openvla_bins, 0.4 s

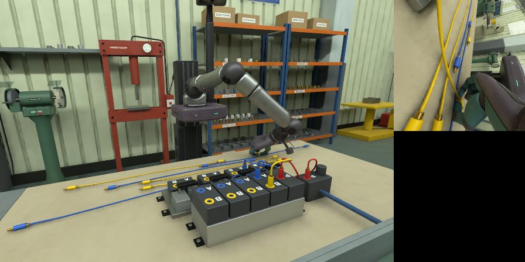R 311 123 1057, 3 62 79, -100 3 2, 5, tips 16 29 106, 19 55 108, 7 44 74, -10 40 66, -21 39 59. Base. Camera 1212, -3 -97 -25

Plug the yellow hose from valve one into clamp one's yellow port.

128 128 128 128 128 128 0 132 155 111 133 108 108 128 128 125 128 128 125 128 128 126 128 128 128
